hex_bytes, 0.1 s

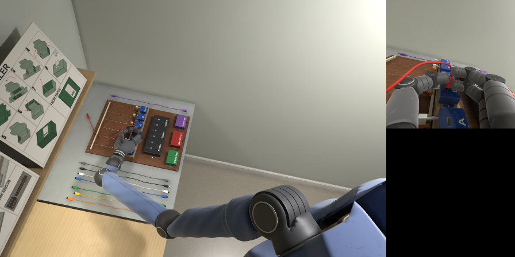R -148 1476 946, 32 10 94, 93 -22 -29, 0, tips 0 -12 159, 15 10 161, -15 10 161. Base. Camera 1557, 10 83 55, 99 -12 0

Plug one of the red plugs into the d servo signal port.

7FE7FC806800800800FFF800800800800800800800800800800800800
